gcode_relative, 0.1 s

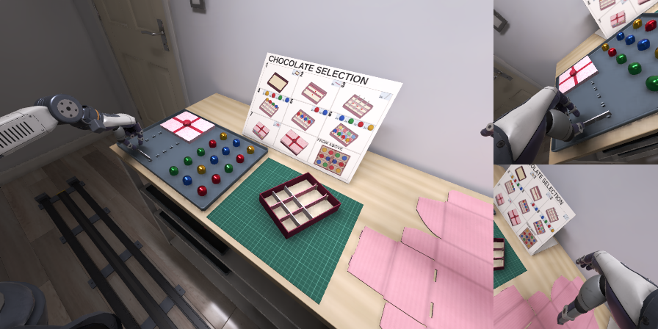R 476 -319 272, 0 0 -100, 100 0 0, 96, tips 15 -12 123, 21 106 124, 4 106 125, -13 107 122, -28 104 102. L 555 524 50, 11 -3 -99, -95 28 -11, 4, tips 15 -33 125, 16 -60 126, 6 -43 74, -10 -40 66, -22 -39 59. Base. Head 15 44. Camera 129 21 482, 69 19 -70, 26 -96 0

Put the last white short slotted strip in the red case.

T2 G91 G1 X-0.2 Y0.2 Z-6.1 A0.0 B0.0 C0.0 S4.0
